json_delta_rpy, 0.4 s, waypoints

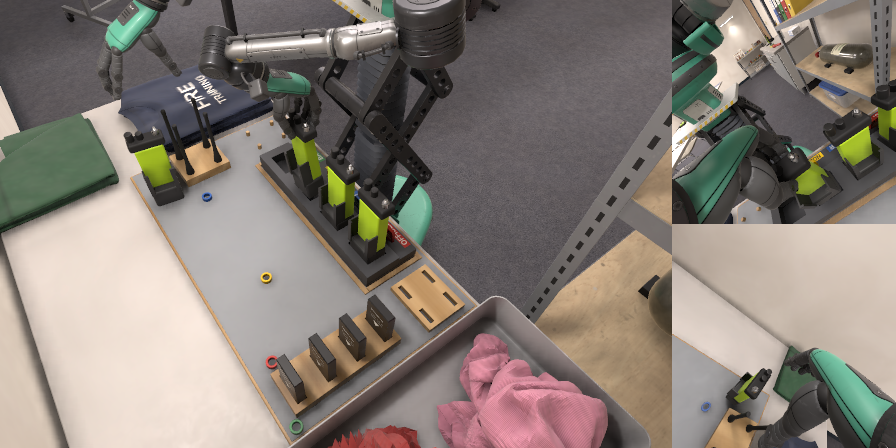R 573 21 285, 0 0 -100, 100 0 0, 96, tips 15 -12 123, 21 106 124, 4 106 125, -13 107 122, -28 104 102. L 360 217 207, -9 9 -99, 99 -5 -9, 26, tips 15 -24 124, 21 -66 126, 4 -66 125, -13 -64 122, -28 -62 109. Base. Camera 698 825 786, -35 -51 -79, -82 57 0

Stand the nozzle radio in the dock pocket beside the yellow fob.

{"right": {"position": {"x": -0.4, "y": 0.1, "z": 0.5}}, "left": {"position": {"x": -5.4, "y": 5.3, "z": -6.2}, "rotation": {"roll": -1.7, "pitch": -2.0, "yaw": 0.0}, "grip": 0.12, "thumb": {"thumb_x": 0.3, "thumb_y": -29.0, "thumb_z": -10.0}, "index": {"index_x": -0.7, "index_y": 17.4, "index_z": -5.6}, "middle": {"middle_x": 0.7, "middle_y": 7.6, "middle_z": -3.2}, "ring": {"ring_x": 0.7, "ring_y": 4.5, "ring_z": -0.9}, "little": {"little_x": 0.0, "little_y": -0.1, "little_z": 0.0}}, "base": {"forward": -0.1, "left": 0.0, "turn_left": 0.0}}
